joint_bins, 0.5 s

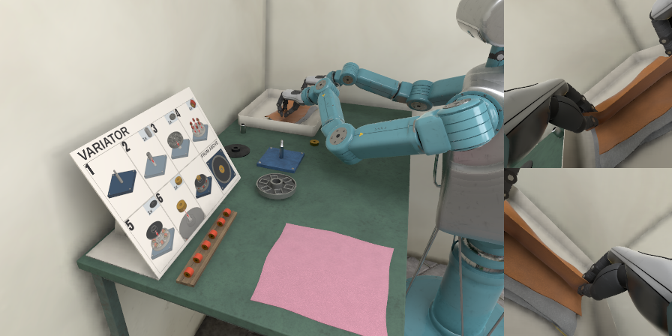R joints 75 16 -42 65 19 -48 23, 807 -162 52, 45 0 -89, 88 18 44, 0, tips 14 38 125, 22 49 125, 3 47 126. L joints 75 2 -51 69 -4 -67 62, 764 33 53, 44 -6 -89, -89 -17 -43, 0, tips 15 -38 125, 23 -49 125, 4 -47 125. Torso joints 160. Base. Camera -34 1073 565, 59 -63 -50, -73 -68 0

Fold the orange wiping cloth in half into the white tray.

126 129 128 129 128 129 128 0 128 128 128 128 128 128 128 128 128 125 128 127 131 126 127 130 0 128 128 128 128 128 128 128 128 128 128 128 128 128
